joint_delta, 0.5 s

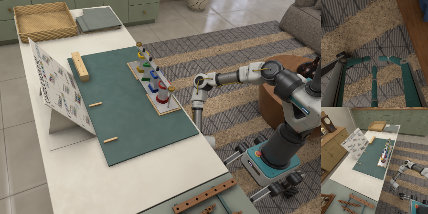R joints 66 47 -96 94 -133 55 -57, 410 -192 225, -2 0 -100, 51 -86 -1, 30, tips 0 -21 200, 19 11 199, -18 10 199. Torso joints 74. Base. Camera 1132 362 1664, -37 -58 -73, -89 44 10

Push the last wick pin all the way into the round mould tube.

R507525554553455533512501t500500500i500500500m500500500 T455 B500500500
